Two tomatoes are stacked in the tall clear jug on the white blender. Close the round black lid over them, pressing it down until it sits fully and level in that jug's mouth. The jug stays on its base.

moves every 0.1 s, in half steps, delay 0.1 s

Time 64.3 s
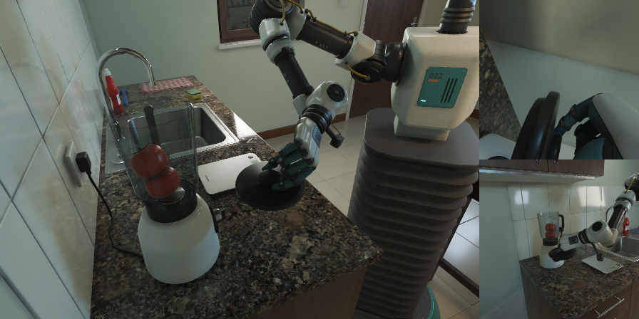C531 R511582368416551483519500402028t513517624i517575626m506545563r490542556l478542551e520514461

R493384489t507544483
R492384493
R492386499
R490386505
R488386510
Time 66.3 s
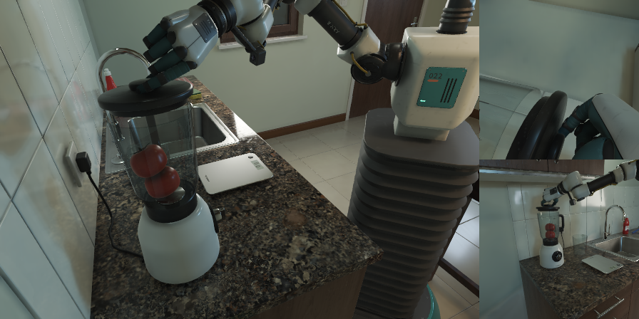C531 R461531359414550491510499400028t516518624i514577625m506545563r490542556l478542551e533494460

hold
hold
R503504497507500503500t501542484
R503512497511500504500
R505516498509500504500
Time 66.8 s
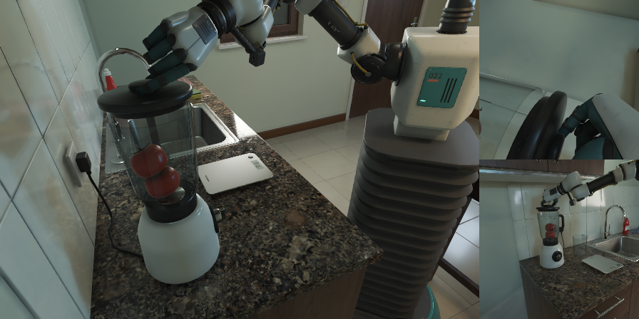C531 R461532359413550492510502401028t515518624i514577625m506545563r490542556l478542551e534494460

R504516500
R504514501497502501500
R501516503496500500500
R500518500494500500500
R500522500492500499500
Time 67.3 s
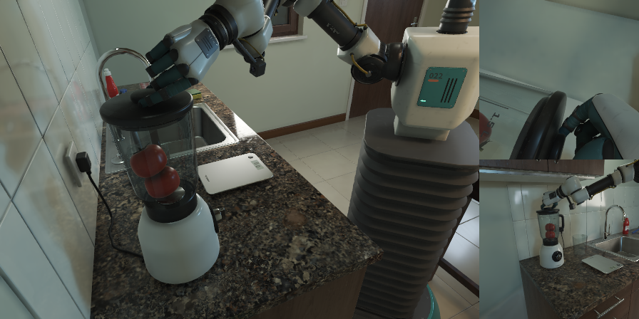C531 R461536359413548493510503400027t513519624i513577625m506545563r490542556l478542551e532496459

R498528499493500497500
R496534499493498497500
R495534496
R495532496500498496500t510541484i509453481
hold
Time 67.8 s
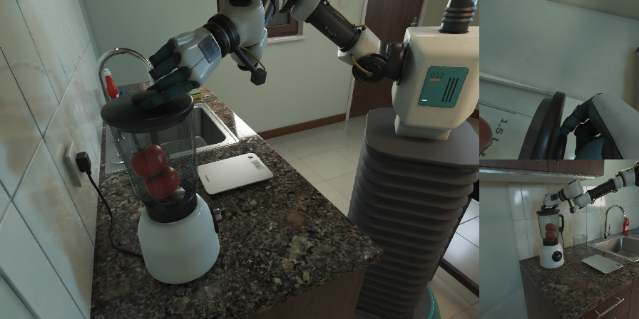C531 R461537359412546490509496401026t508521623i513579625m506545563r490542556l478542551e528500462

hold
hold
R498530493500500496500
R498532493498500495500
R498534493498498495500
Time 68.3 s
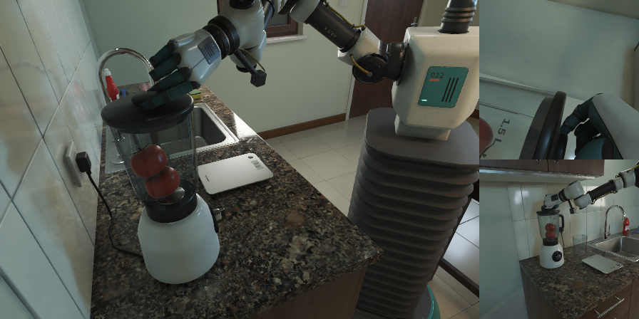C531 R461538360412547489508492401026t508521623i513579625m506545563r490542556l478542551e527502463

hold
R496532492
R497532490
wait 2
R499524491t509530491i507461489
R499516491t503511499i502486499
